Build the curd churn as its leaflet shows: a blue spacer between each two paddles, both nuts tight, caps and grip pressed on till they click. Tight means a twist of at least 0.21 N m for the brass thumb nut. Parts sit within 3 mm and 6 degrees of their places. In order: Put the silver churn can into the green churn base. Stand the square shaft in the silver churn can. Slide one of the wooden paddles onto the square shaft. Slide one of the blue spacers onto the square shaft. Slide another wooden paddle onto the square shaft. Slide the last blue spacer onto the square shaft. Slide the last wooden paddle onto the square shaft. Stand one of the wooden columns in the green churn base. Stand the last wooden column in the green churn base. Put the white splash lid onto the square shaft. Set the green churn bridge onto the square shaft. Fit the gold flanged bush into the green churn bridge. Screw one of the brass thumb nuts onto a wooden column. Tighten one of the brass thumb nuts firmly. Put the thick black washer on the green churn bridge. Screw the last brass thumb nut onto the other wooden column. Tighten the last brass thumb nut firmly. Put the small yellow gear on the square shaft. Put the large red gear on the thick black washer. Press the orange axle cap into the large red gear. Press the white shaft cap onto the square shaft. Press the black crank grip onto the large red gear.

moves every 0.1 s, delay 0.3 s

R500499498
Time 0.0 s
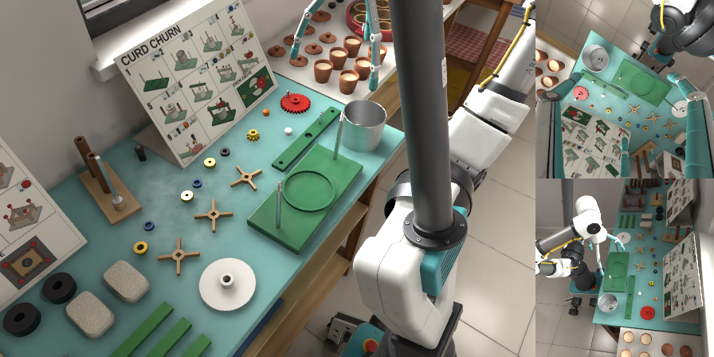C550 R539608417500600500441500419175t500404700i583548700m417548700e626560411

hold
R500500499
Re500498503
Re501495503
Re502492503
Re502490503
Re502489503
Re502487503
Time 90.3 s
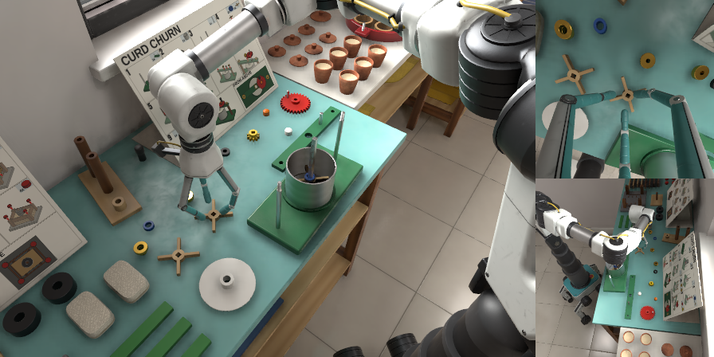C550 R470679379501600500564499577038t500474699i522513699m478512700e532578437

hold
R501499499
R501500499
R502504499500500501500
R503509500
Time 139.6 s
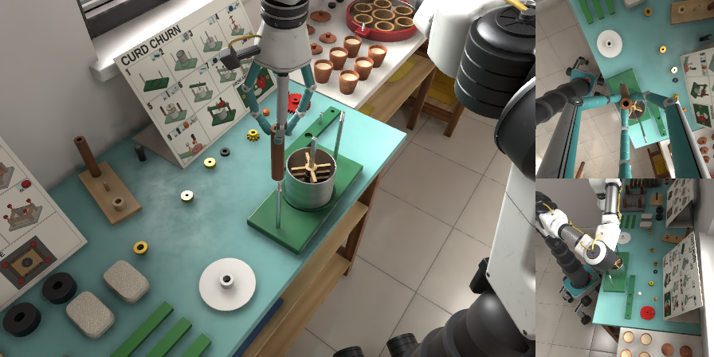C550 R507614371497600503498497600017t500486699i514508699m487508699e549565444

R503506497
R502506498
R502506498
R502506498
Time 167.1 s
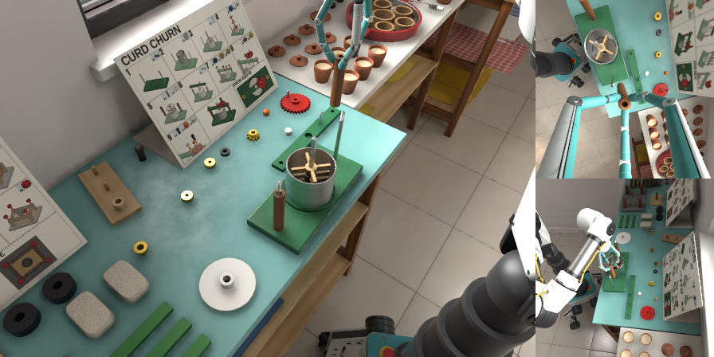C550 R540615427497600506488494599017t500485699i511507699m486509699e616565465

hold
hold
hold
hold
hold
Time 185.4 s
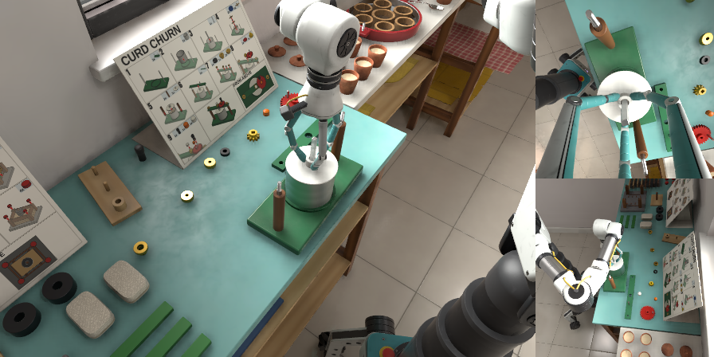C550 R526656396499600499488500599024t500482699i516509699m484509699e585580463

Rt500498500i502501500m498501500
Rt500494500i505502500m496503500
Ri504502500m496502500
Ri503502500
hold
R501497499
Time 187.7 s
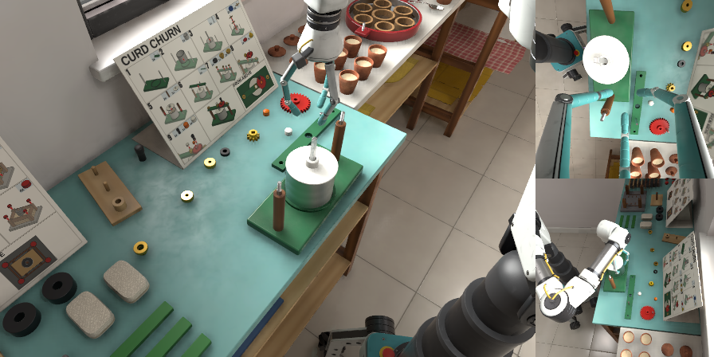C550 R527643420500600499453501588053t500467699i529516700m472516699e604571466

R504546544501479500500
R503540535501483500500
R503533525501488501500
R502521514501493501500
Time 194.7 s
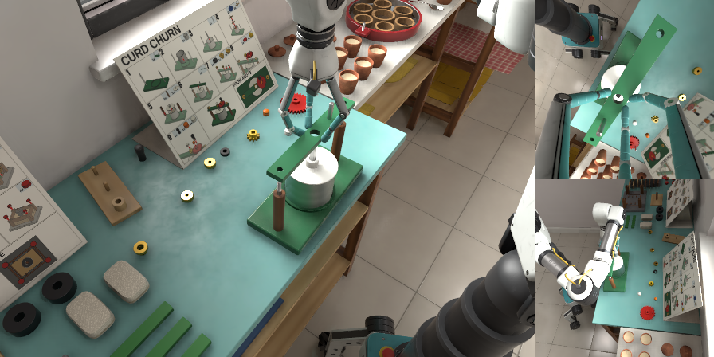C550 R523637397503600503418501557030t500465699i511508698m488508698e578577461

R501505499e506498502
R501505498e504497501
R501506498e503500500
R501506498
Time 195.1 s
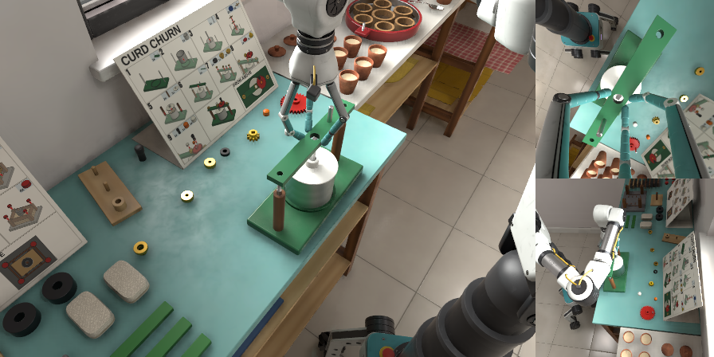C550 R523640398503600503418501557030t500465699i511508698m488508698e579577462

R501506499
R501505499
R501505499
R501505498
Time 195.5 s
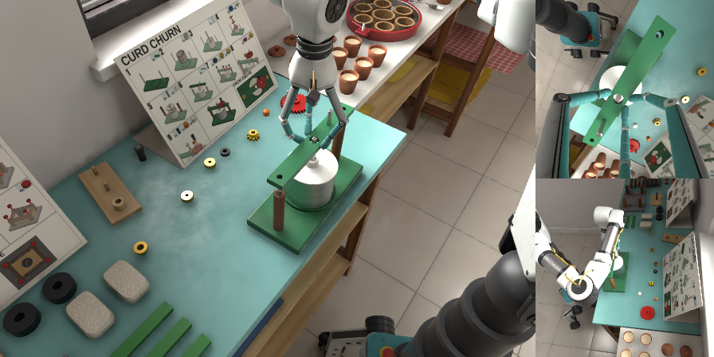C550 R523642397503600503418501557030t500465699i511508698m487508698e579577462

R501505498
R501505498
R501505499
R501506499
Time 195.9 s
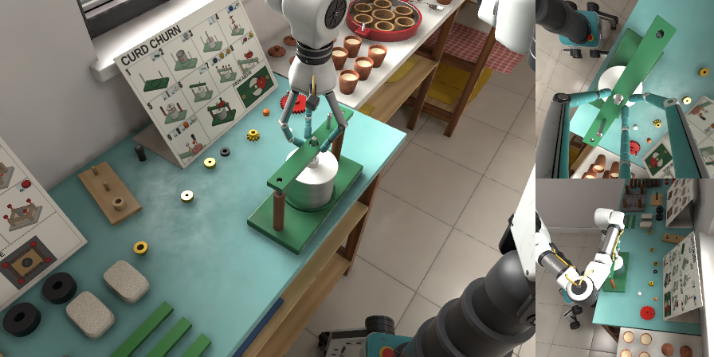C550 R523644398503600502418501557030t500465699i511508698m487508698e579578462

R501506499
R501505498
R501505498
R500505498
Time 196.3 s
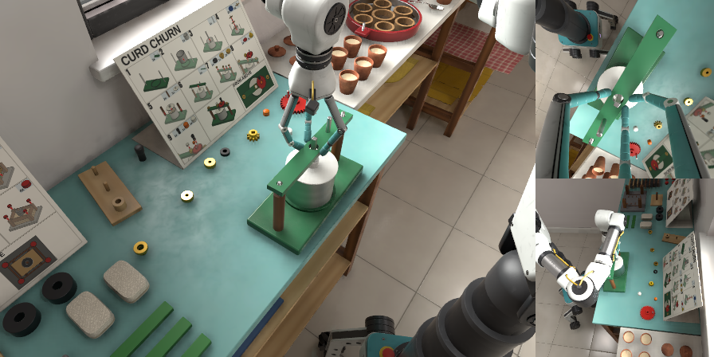C550 R523647398503600503418501557030t500465699i511508698m487508698e580579462

R501505499
R501503499
R501501499
hold
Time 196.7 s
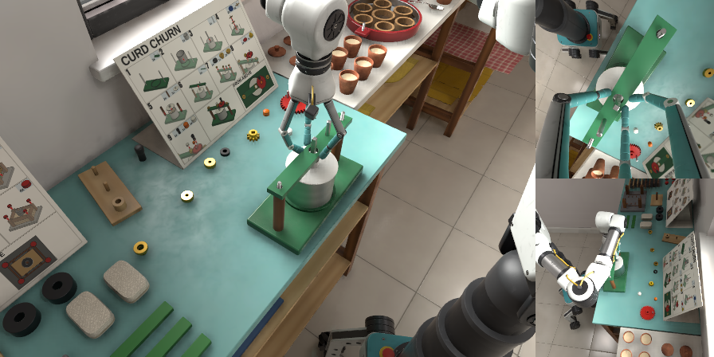C550 R523649397503600502418501557030t500465699i511508698m487508698e580579462

hold
R501500499t500510498i499494498m499495499
Rt500501500i500500501m500500501
Rt500499500i501500500m499500500
Rt500499500i502500500m498500500
Rt500498500i503500500m497501500
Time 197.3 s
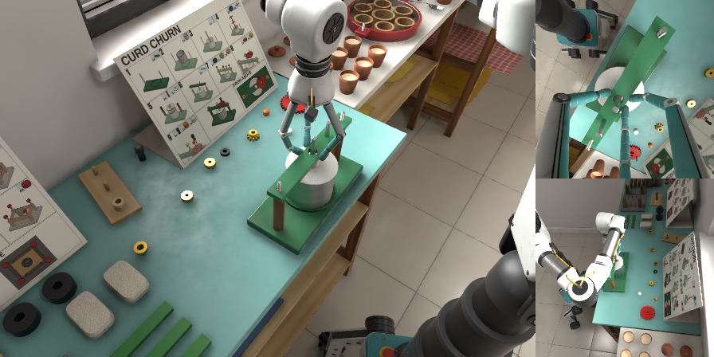C550 R523650397503600502418501557032t500463699i511510699m487509698e580579462

Rt500498500i503501500m497501500
Rt500491500i514506501m487507501
Ri520509501m483509501
Rt500496500m486507501
Rt500502500
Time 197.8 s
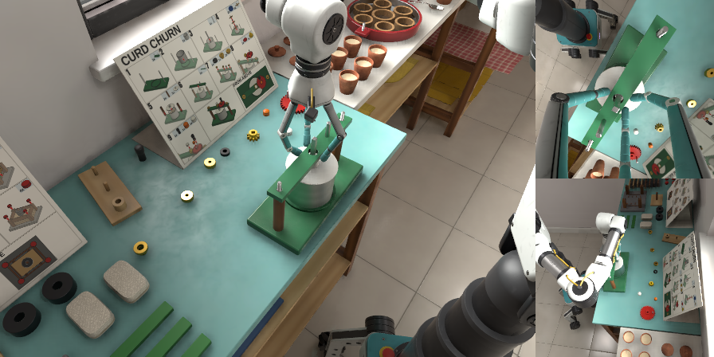C550 R523650398503600502418501557044t500459699i517512699m481512698e580580462

R501491498t500504500
R501478498t500504500
R500465498t500504500m499500500
R500458498t500504500
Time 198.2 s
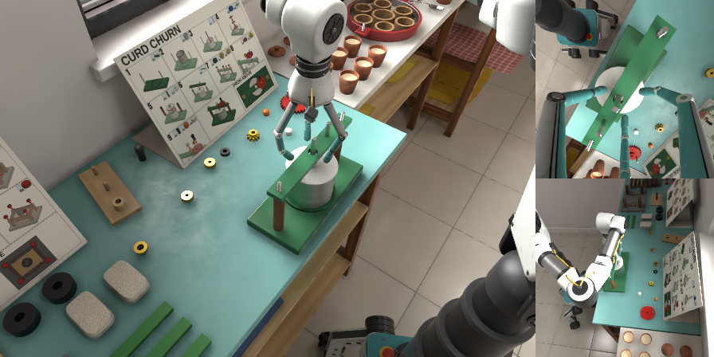C550 R523650398503600502418501557067t500456699i533519699m468519699e580579462

R494460496t500504500i499499500m500500501
R484469491500502500500t500503499i494496499m506497499
R469483485500504500500t500501500i498499500m502499500
R454498478500505500500t500503500i497499500m503498500
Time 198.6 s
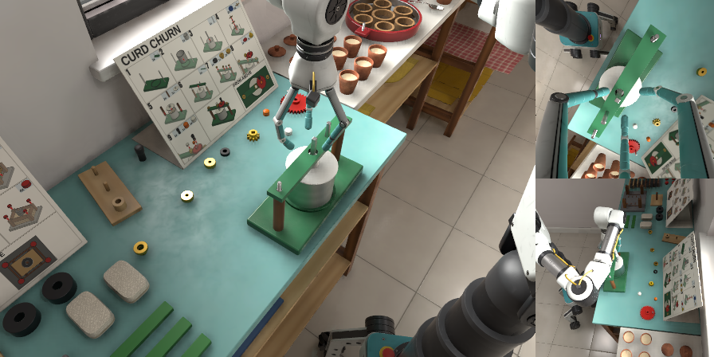C550 R523639397502600502418501557064t500462699i533519699m467519699e578577461

R444511473500506501500t500508500i493496499m507496499
R440521471500506501500t500502500i500500501m500500501e449512472
R439527471500506501500t500503500i496497500m504498500e452512471
R438529471500506501500t500499501i503501501m497502501
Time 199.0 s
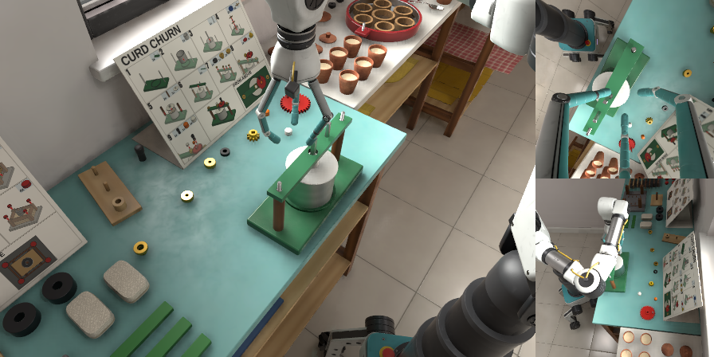C550 R510636392503600502420501561051t500467699i527516699m473516699e565578456

R438531471500506502500t500501500i497498499m503498499
R438532471500506502500i502501500m499501500
R439532471500506502500t500502500i498499500m502499500
R439532471500506502500t500506499i492496499m507496499
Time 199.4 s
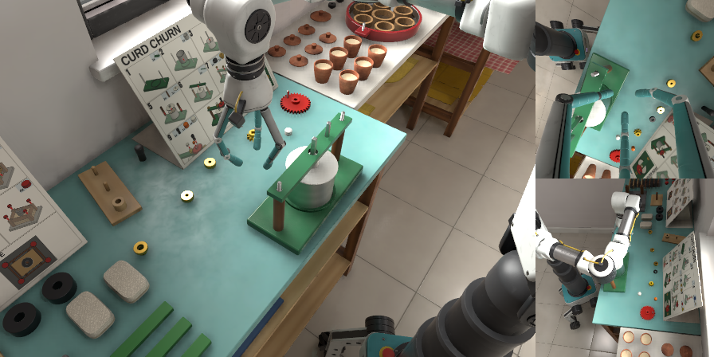C550 R490645383503600501425501566049t500468699i526515699m474515699e549582446

R439532471500506503500t500500501i499500500m500499500
R439533471500506503500t500500501m498501501
R439533471500506503500t500501501i503501501m498501501
R439532471500506502500t500502500
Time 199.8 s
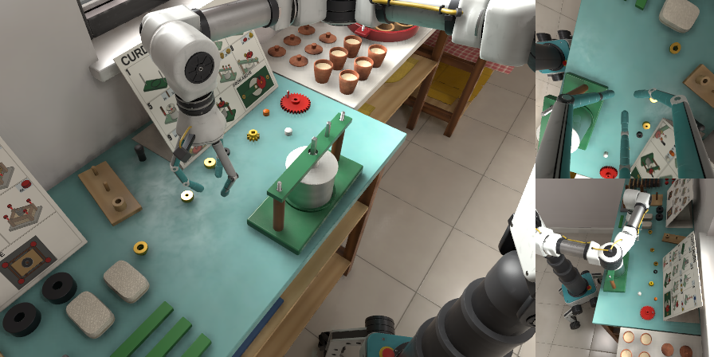C550 R470656374503600501429501571039t500472699i521512699m478513699e535587432

R439533472500506502500
R440533472499506502500
R448533476499506503500
R461531481500505502500
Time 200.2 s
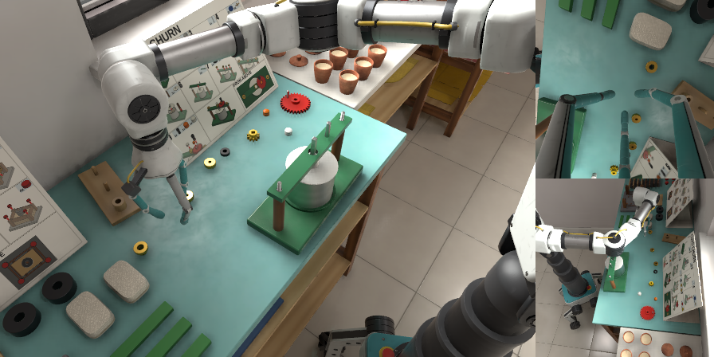C550 R451667365502600501434501575043t500472700i524514700m476514700e524590414

R475525488
R487515494
R495506498500501502500
hold
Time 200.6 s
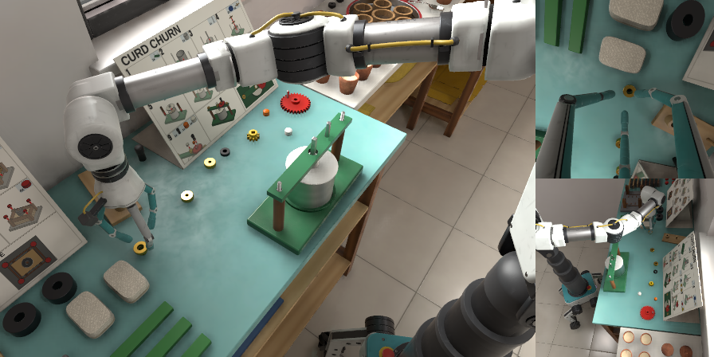C550 R436677359502600500439501579043t500472700i524513700m476514700e516593395

hold
R501499499
hold
R501502499
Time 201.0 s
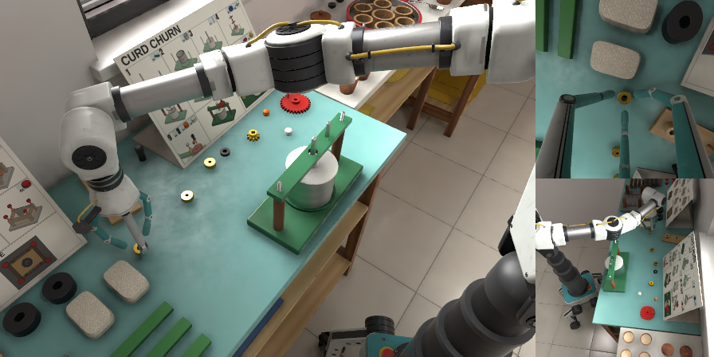C550 R435679358500600500439500579043t500472700i524513700m476514700e516593394

R501507500
R502512500
R502513500
R502510499
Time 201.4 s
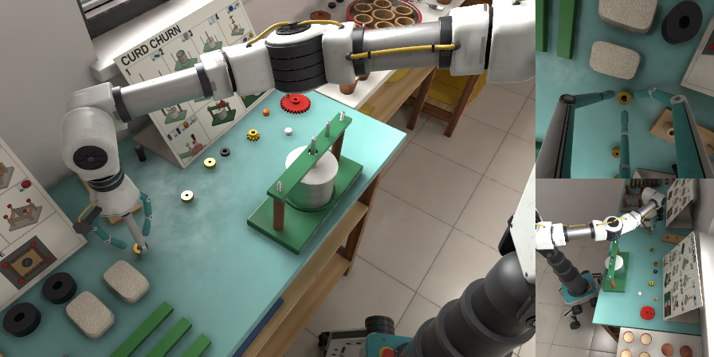C550 R435679358500600500439500579043t500472700i524513700m476514700e516593394

R502506499
hold
hold
R501499499t500506500i495498500m505498500
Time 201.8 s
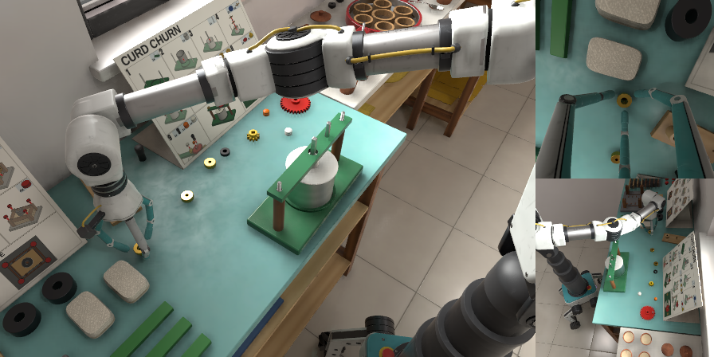C550 R435683359500600500439500579043t500472700i524513700m476514700e517595393

hold
Rt500506500i495498500m505497500
Rt500506500i496497500m504497500
Rt500506500i496497500m504497500
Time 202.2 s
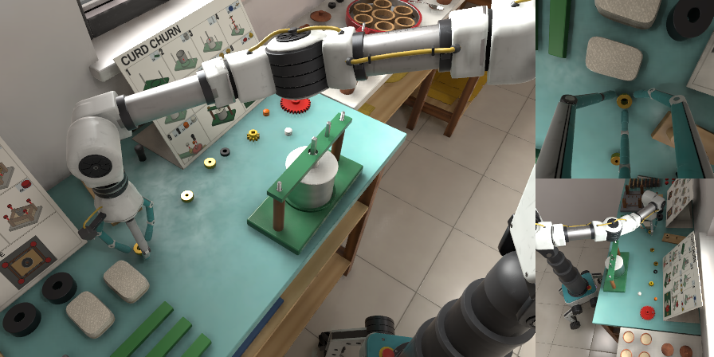C550 R435684359500600500439500579036t500476700i521512700m479513700e517595393

Rt500501500i496497500m505497500
Rt500504498i495497498m505497498
Rt500511496i488493495m513493495
Rt500518494i481489492m519489492
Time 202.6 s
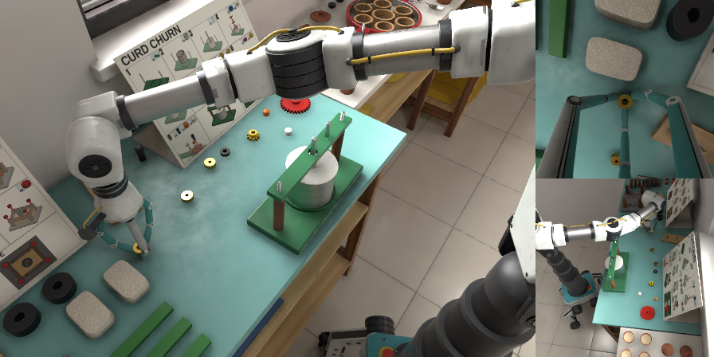C550 R435684359500600500439500579026t500481700i517510700m483510700e517595393

Rt500518494i479488492m521487491
hold
Rt500516495
hold
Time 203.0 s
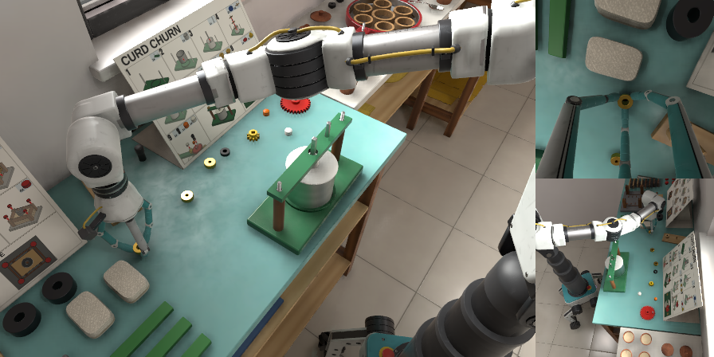C550 R435684359500600500439500579024t500483699i516510699m484510699e517595393

hold
hold
R502498500
hold
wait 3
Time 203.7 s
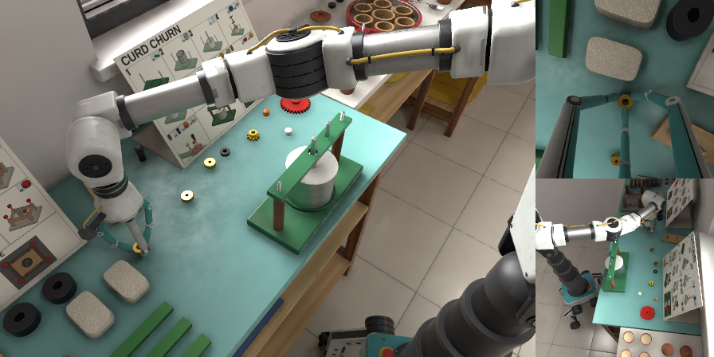C550 R435684359500600500439500579023t500483699i516510699m484510699e517595393

R506489501500499501500
R513480504500498501500
R526471511500496501500
R540467516500495500500
R551466521500494499500
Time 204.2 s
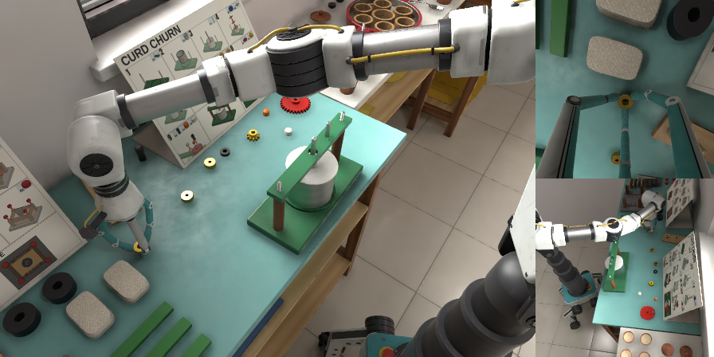C550 R436683359500600500439500579023t500483699i516510699m484510699e517595394

R557467524500494499500
R560468525500494499500
R561468525500494499500
R561468525500494499500
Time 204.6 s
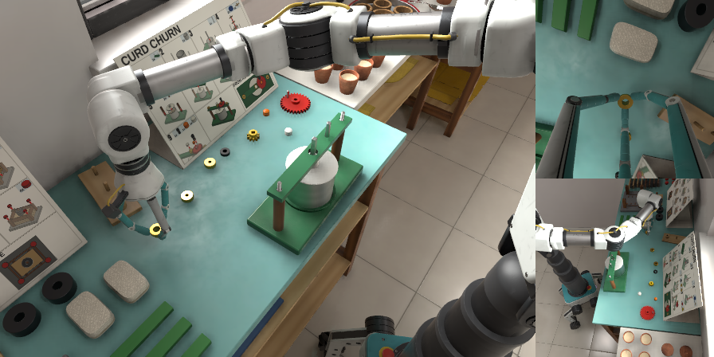C550 R449672365498600500434499575023t500483699i516510699m484510699e525592415

R561467525500493499500
R561467525500493498500
R560466525500493498500
R559465525500494498500
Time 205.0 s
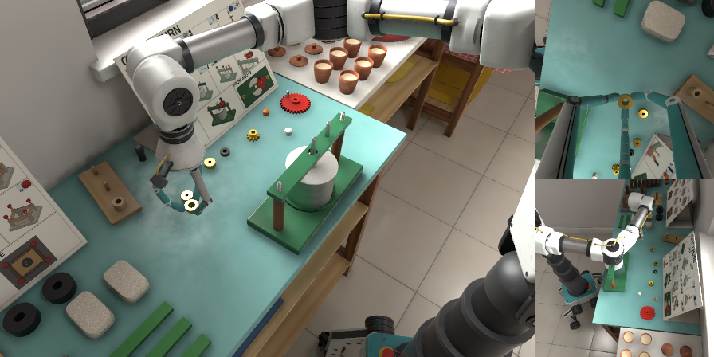C550 R466663373498600500430499571023t500483699i516510699m484510699e533590429

R558464524500494499500
R558463524500494499500
R558463524501493499500
R558463524501493499500
